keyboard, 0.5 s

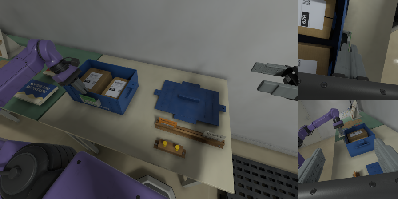R 313 236 268, -92 7 39, 40 14 91, 94. L -312 447 404, 39 91 -13, -32 0 -95, 4. Base. Head 25 52. Camera 615, 0 79 62, 100 0 0

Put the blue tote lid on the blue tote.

L> d102 r8 w12 z40
